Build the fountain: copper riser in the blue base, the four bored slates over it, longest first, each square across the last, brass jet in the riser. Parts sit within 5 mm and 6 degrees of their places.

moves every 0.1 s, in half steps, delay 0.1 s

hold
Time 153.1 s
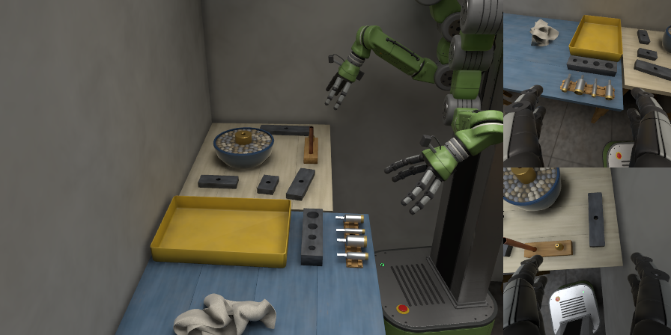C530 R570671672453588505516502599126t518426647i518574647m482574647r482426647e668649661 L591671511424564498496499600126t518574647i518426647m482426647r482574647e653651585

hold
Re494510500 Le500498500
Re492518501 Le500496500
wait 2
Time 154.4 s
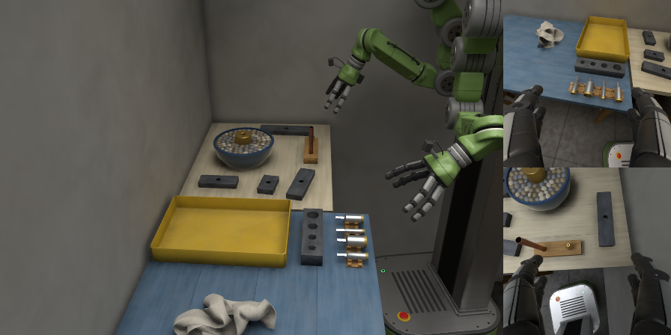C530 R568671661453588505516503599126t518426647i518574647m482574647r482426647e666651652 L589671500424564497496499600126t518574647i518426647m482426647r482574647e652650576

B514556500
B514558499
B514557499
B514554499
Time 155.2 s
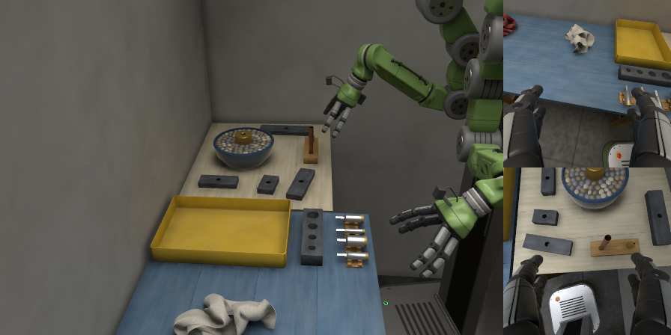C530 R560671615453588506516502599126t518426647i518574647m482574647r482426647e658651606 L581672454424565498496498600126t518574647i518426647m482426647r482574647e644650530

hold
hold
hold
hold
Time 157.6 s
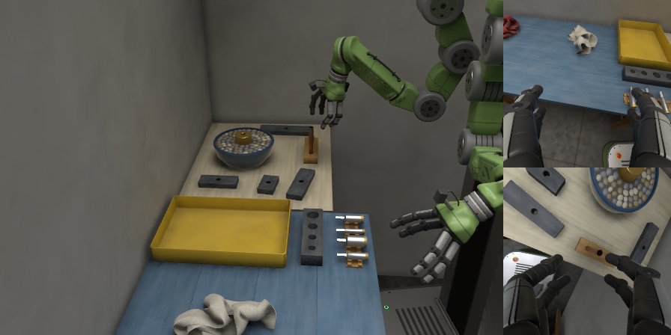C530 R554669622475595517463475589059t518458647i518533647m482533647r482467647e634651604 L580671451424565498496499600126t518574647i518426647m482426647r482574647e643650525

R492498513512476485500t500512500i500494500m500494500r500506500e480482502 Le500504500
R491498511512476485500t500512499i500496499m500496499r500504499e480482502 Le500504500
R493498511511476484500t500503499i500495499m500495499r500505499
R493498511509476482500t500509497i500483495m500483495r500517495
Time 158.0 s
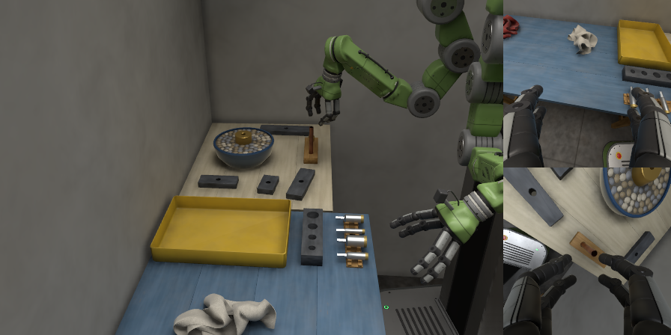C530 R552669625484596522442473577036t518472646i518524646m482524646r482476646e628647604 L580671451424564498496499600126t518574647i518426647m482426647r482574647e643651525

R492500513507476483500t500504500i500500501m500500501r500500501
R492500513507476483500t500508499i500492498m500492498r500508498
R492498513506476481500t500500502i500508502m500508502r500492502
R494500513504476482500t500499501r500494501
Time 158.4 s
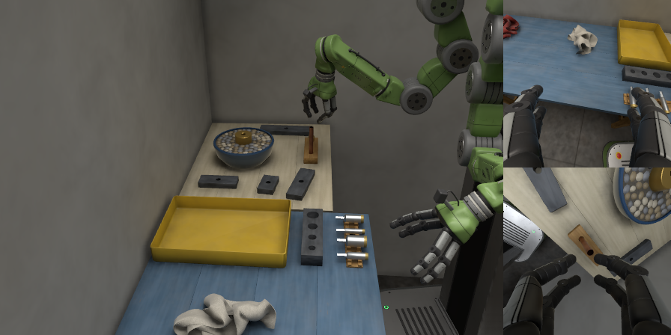C530 R550669628492597524428477565023t518478645i518517645m482517645r482483645e624646605 L580671451424565498496499600126t518574647i518426647m482426647r482574647e643651525

R493500511504478480500
R493502511504478480500
R494502513502478480500
R494504513500478481500
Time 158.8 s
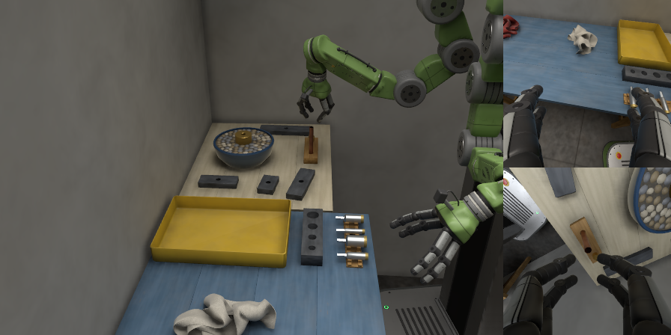C530 R549669631503596526415488551031t518476647i518523647m482523647r482476647e618640605 L580671451424565498496499600126t518574647i518426647m482426647r482574647e643651525

R494510513501480483500
R493514511501482485500
R496512508
R499506503499496498500
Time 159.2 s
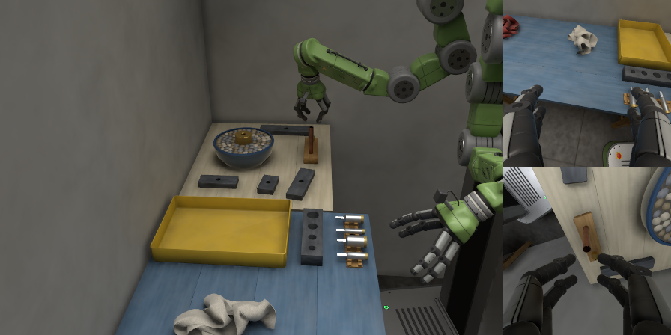C530 R547672633511595528408500538031t518476647i518523647m482523647r482476647e613636606 L580671451424565498496499600126t518574647i518426647m482426647r482574647e643651525

R503504501
hold
hold
R502498499
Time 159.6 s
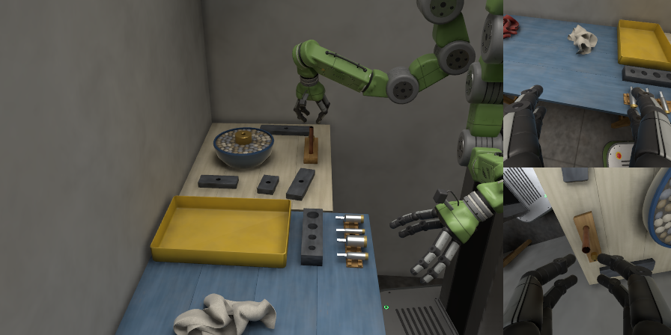C530 R547673634511596527407500538031t518476647i518523647m482523647r482476647e613637606 L580671451424565498496499600126t518574647i518426647m482426647r482574647e643651525

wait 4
R504498499
hold
hold
hold
R503514501
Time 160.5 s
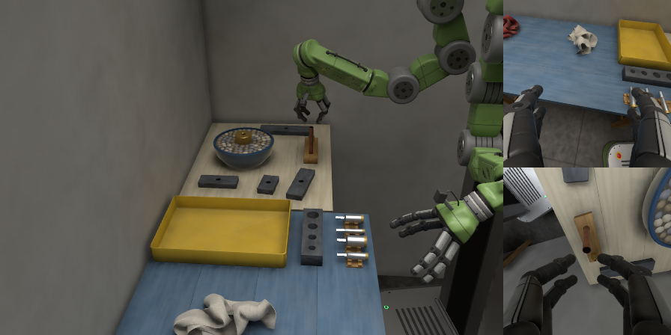C530 R547672633511596527407500538031t518476647i518523647m482523647r482476647e613637606 L580671451424565498496499600126t518574647i518426647m482426647r482574647e643651525

R504532501e506512498
R503548501502500499500e510512499
R503560501t500503500i500497500m500497500r500503500
R502564499t500502499i500497499m500497499r500503499
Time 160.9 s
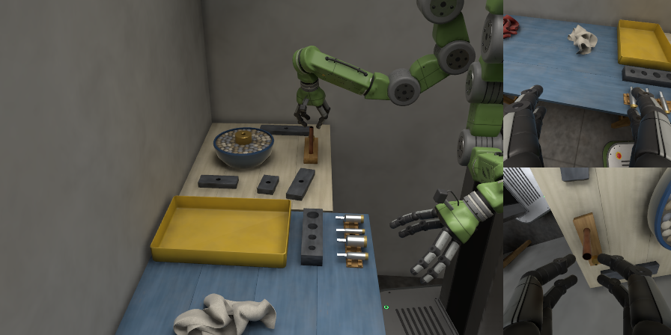C530 R548681633512595528407500538031t518476647i518523647m482523647r482476647e615640606 L580671451424565498496499600126t518574647i518426647m482426647r482574647e643651525

R502560499t500506499i500492498m500492498r500509498
R502546499t500501500i500500501m500500501r500501500
R503532501t500503499i500496499m500496499r500504499
R502516499t500500501i500501501m500501501r500499501
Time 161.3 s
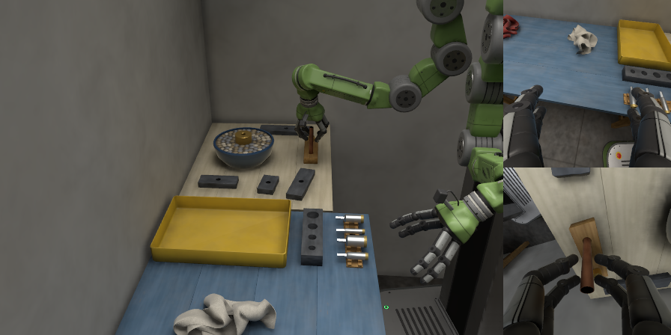C530 R548692633512595528407500538022t518480646i518518646m482518646r482482646e616644606 L580671451424565498496499600126t518574647i518426647m482426647r482574647e643651525

Rt500502500i500496499m500496499r500503500
Rt500505499i500492498m500492498r500507498
Rt500502501i500499501m500499501r500501501
R503498501t500503501i500498501m500498501r500503501
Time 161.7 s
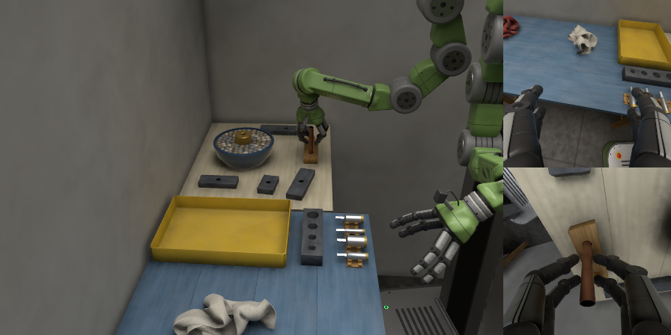C530 R548694633512595528407500538017t518482646i518516645m482516645r482484646e616645606 L580671451424565498496499600126t518574647i518426647m482426647r482574647e643651525

Rt500503501i500498502m500498502
Rt500505500i500496500m500496500r500504500
Rt500502499i500498499m500498499r500502499
Rt500505497i500493496m500494497r500506497
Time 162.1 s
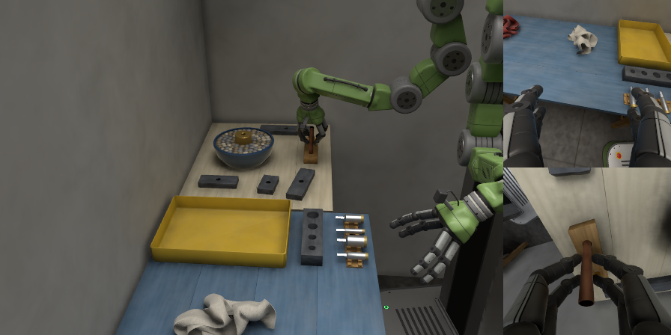C530 R548694634511595528407500538012t518486647i518514647m482513647r482487647e616645606 L580671451424565498496499600126t518574647i518426647m482426647r482574647e643651525

Rt500508496i500488494m500490495r500510495
Rt500509497i500487495m500490496r500511496
hold
R502498499
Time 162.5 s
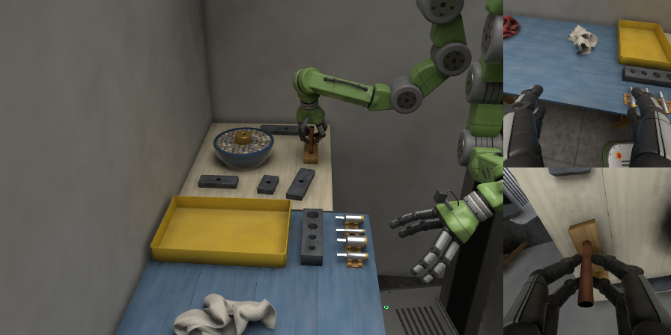C530 R548694634511595528407500538010t518487646i518513646m482506643r482494643e616645606 L580671451424565498496499600126t518574647i518426647m482426647r482574647e643651525

Rr500505498
Rt500508496
hold
R502496499
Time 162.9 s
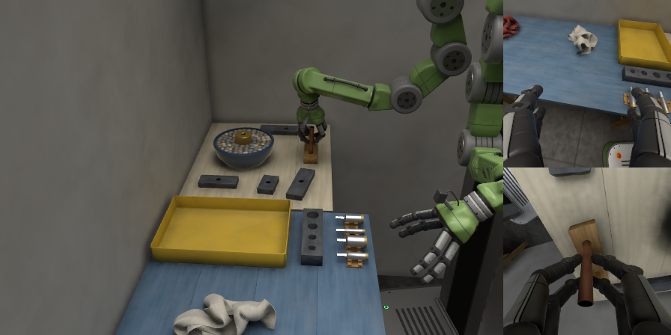C530 R548694633511595528407500538010t518487646i518513646m482507644r482494644e616645606 L580671451424565498496499600126t518574647i518426647m482426647r482574647e643651525

R502484499
R502468499
R500454500
R494444502498496501500
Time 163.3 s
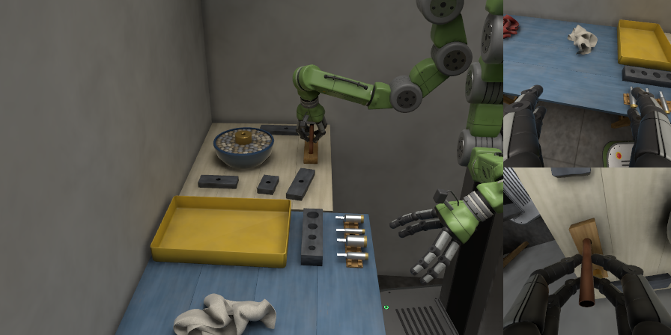C530 R548689633511595528407500538010t518487646i518513646m482507644r482494644e616643606 L580671451424565498496499600126t518574647i518426647m482426647r482574647e643651525

R477438506498486507500
R461436509498476513500
R453446511499472517500
R451460510500468519500
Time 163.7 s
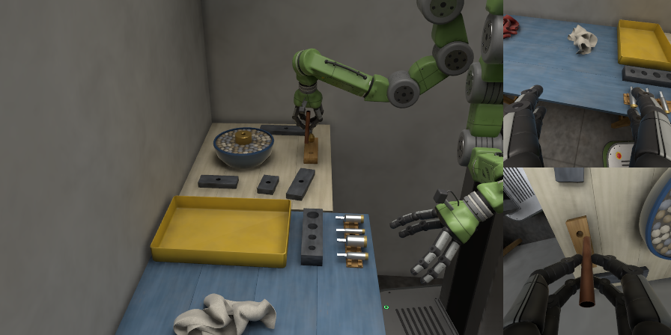C530 R543677634503596528404495528010t518487646i518513646m482507644r482494644e613640607 L580671451424565498496499600126t518574647i518426647m482426647r482574647e643651525

R451470510500466519500
R447472511500466519500
R443474513501466516500
R437476513498464513500e465506514 Le500498500
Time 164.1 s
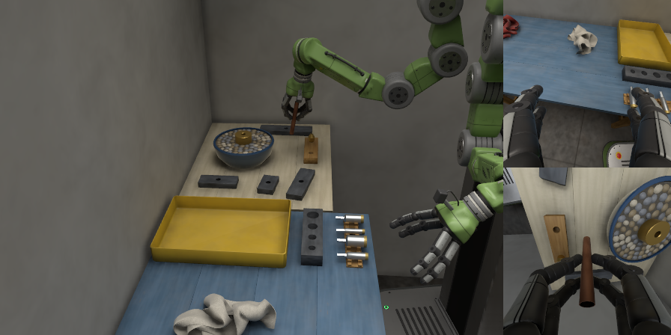C530 R530670637484595526402482504010t518487646i518513646m482507644r482494644e610642608 L580671451424565498496499600126t518574647i518426647m482426647r482574647e643651525

R433478514494462508500
R432480516493462504500
R432482516492464503500
R433486514489464499500
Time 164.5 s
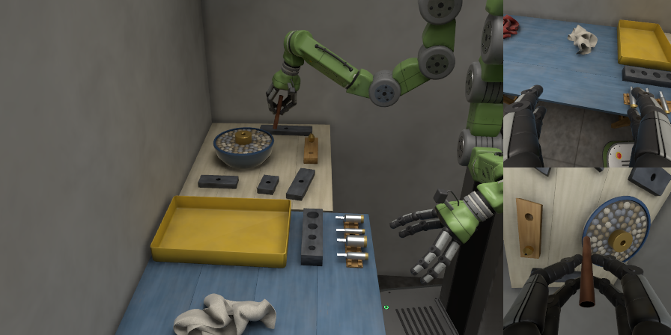C530 R515666639472595516406476478010t518487646i518513646m482507644r482494644e600640612 L580671451424565498496499600126t518574647i518426647m482426647r482574647e643651525

R433488514489464499500
R431492514491464503500
R427500516492466507500
R429508515494472508500
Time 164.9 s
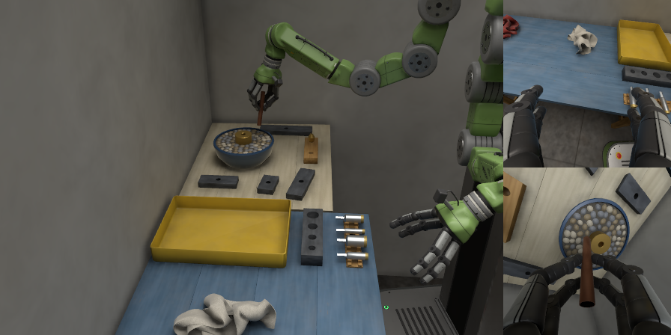C530 R500664642470595501415474455010t518487646i518513646m482507644r482494644e586633619 L580671451424565498496499600126t518574647i518426647m482426647r482574647e643651525

R446512509498482507500
R470514504
R490512501
R499506498501500502500
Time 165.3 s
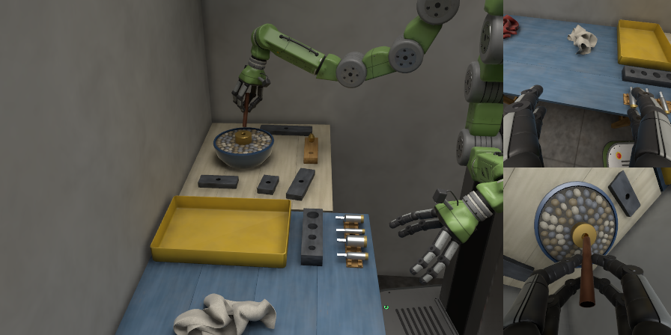C530 R487666645467594494423469444010t518487646i518513646m482507644r482494644e578629623 L580671451424565498496499600126t518574647i518426647m482426647r482574647e643651525

R503502497
R504502499
hold
hold
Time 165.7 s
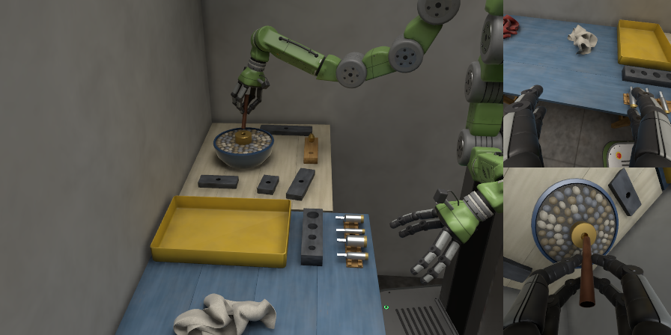C530 R487667645466594494423469444010t518487646i518513646m482507644r482494644e578629623 L580671451424565498496499600126t518574647i518426647m482426647r482574647e643651525

hold
hold
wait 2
R503498497
hold
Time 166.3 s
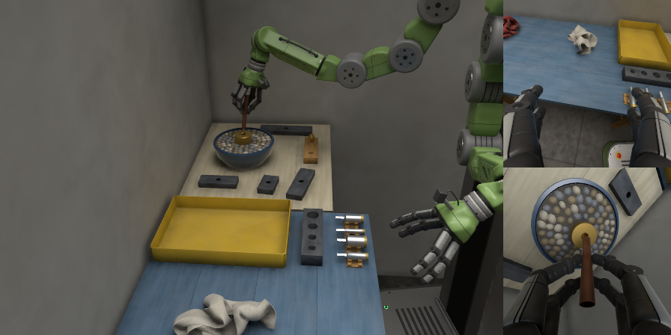C530 R487668645466594494423469444010t518487646i518513646m482507644r482494644e578629623 L580671451424565498496499600126t518574647i518426647m482426647r482574647e643651525

R501496497
R502496499
hold
hold
R501508497499500504500
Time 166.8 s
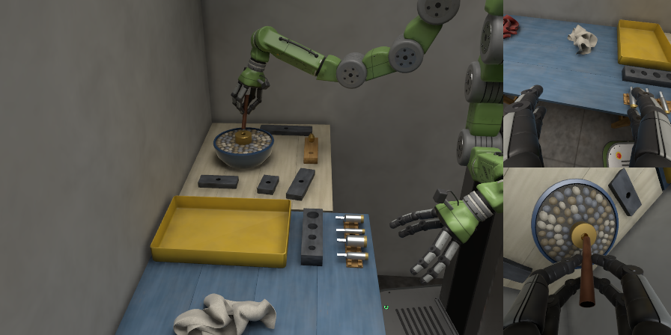C530 R487668645466594494423469444010t518487646i518513646m482507644r482494644e578629623 L580671451424565498496499600126t518574647i518426647m482426647r482574647e643651525

R501518497498500507500
R504520499497502505500
R504514499
R502510499
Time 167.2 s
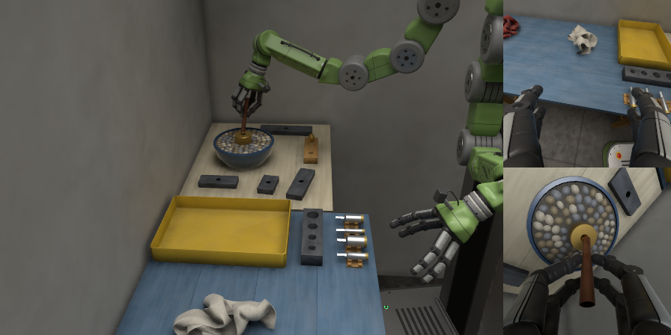C530 R487671644463593493424466445010t518487646i518513646m482507644r482494644e580631623 L580671451424565498496499600126t518574647i518426647m482426647r482574647e643651525

R503506501
R503504501
R503504501502500499500
R499500492513500494500
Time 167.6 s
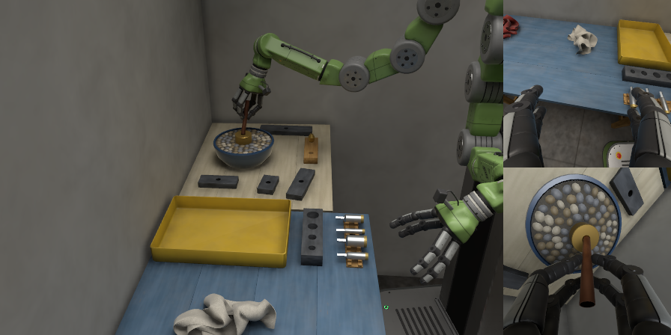C530 R487673645463593493424466445010t518487646i518513646m482507644r482494644e581632623 L580671451424565498496499600126t518574647i518426647m482426647r482574647e643651525

R494494483525500487500
R492492477531500486500
R492496475531500486500
R490498476530500484500
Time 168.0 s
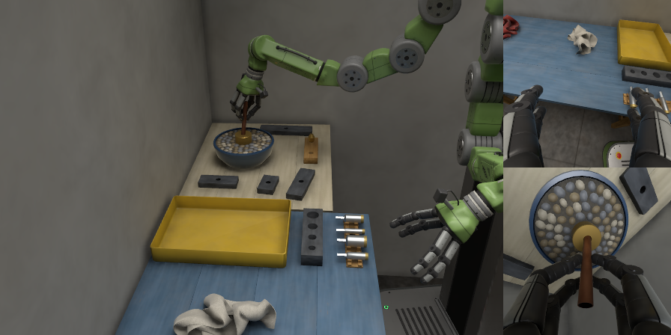C530 R486673643470595508422480441010t518487646i518513646m482507644r482494644e577630618 L580671451424565498496499600126t518574647i518426647m482426647r482574647e643651525

R491500478528500484500
R496498487518500492500
hold
hold
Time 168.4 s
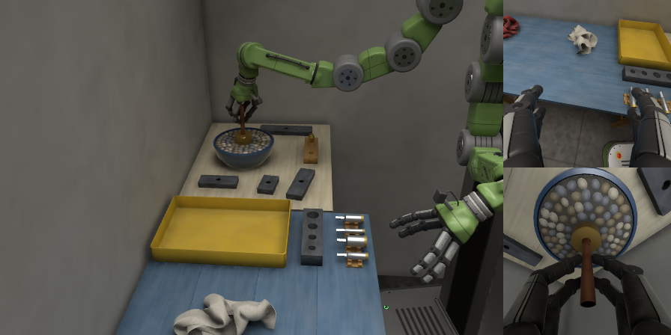C530 R484673639480594526421500439010t518487646i518513646m482507644r482494644e572627612 L580671451424565498496499600126t518574647i518426647m482426647r482574647e643651525

hold
hold
hold
hold
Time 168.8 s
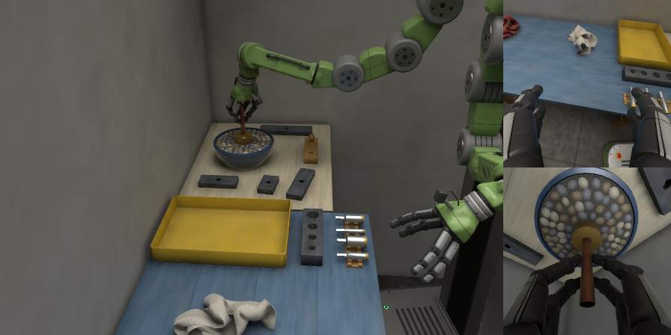C530 R484673639479594526421500439010t518487646i518513646m482507644r482494644e572627612 L580671451424565498496499600126t518574647i518426647m482426647r482574647e643651525

hold
R502500499
hold
R502498499
hold
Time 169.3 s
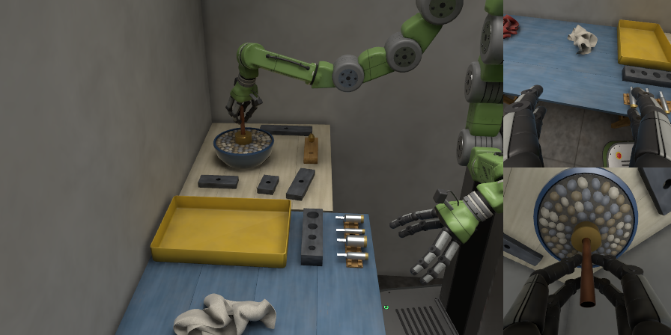C530 R484673639479594526421500439010t518487646i518513646m482507644r482494644e572627612 L580671451424565498496499600126t518574647i518426647m482426647r482574647e643651525

R502504499
R502516499
R502522499
R502520499
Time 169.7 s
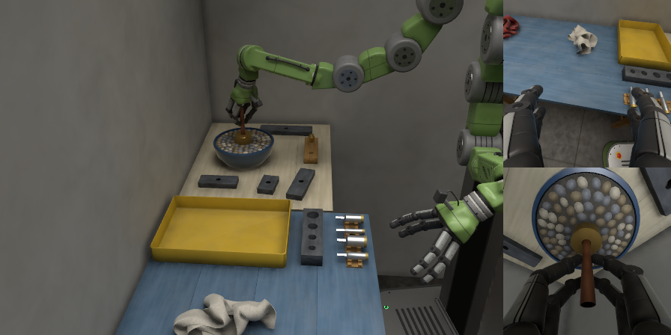C530 R484675639480594526421500439010t518487646i518513646m482507644r482494644e572628612 L580671451424565498496499600126t518574647i518426647m482426647r482574647e643651525

R504514501t500504499i500493498m500497499r500503499
Rt500499500i500499500m500499500r500501500
Ri500501500m500501500r500499500
R502500499t500499500i500502500m500502500r500498500
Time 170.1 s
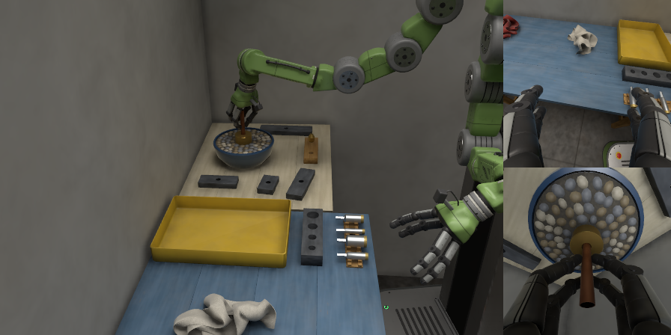C530 R484678639479594526421500439012t518486646i518514646m482507644r482494644e573629612 L580671451424565498496499600126t518574647i518426647m482426647r482574647e643651525

Rt500498500i500502500m500502500r500498500
Rt500497500i500503500m500503500r500497500
Rt500491500i500508500m500512501r500488501
Rt500493500m500513502r500487502
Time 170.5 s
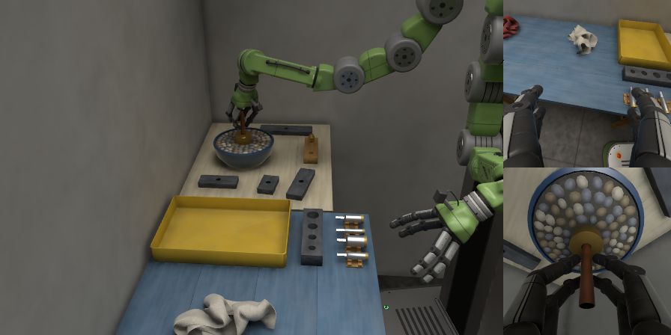C530 R484678639479594526421500439017t518483646i518517646m482510644r482491644e573629612 L580671451424565498496499600126t518574647i518426647m482426647r482574647e643651525

Rt500495500i500506500m500511502r500488502
Rm500506501
Rt500499500m500503501r500496501
hold
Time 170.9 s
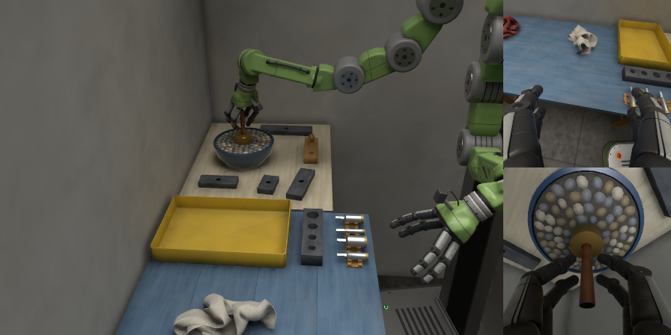C530 R484678639479594526421500439031t518476646i518524647m482523646r482477646e573629612 L580671451424565498496499600126t518574647i518426647m482426647r482574647e643651525

hold
Rm500501500
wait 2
R502476499t500494500i500506500m500506500r500494500
R502452499t500489500i500511500m500511500r500488500
R502424499t500485500i500516500m500516500r500484500
R505408503t500489500
